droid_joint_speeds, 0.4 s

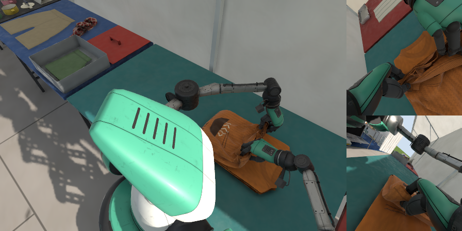R joints 85 44 -79 97 134 -57 -69, 463 9 99, -10 42 -90, -21 88 43, 2, tips 14 42 122, 22 58 127, 5 59 127, -13 51 123, -28 51 109. L joints 105 16 -90 53 102 -79 -39, 632 65 99, -8 32 -94, -24 91 33, 1, tips 22 -43 123, 21 -62 127, 3 -56 125, -13 -51 121, -27 -52 109. Torso joints 179. Base. Camera 3 -200 902, 33 54 -77, 83 -56 -5

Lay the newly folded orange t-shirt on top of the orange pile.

[-0.01, 0.01, 0.00, 0.00, 0.00, 0.00, -0.01, 1.00, 0.000, 0.000, 0.000, 0.000, 0.000, 0.000, 0.000, 0.000, 0.000, 0.000, 0.000, 0.000, 0.000, 0.000, 0.000, 0.00, -0.01, 0.00, -0.01, 0.00, 0.00, 0.00, 1.00, 0.000, 0.000, 0.000, 0.000, 0.000, 0.000, 0.000, 0.000, 0.000, 0.000, 0.000, 0.000, 0.000, 0.000, 0.000, 0.000, 0.000, 0.000, 0.000]
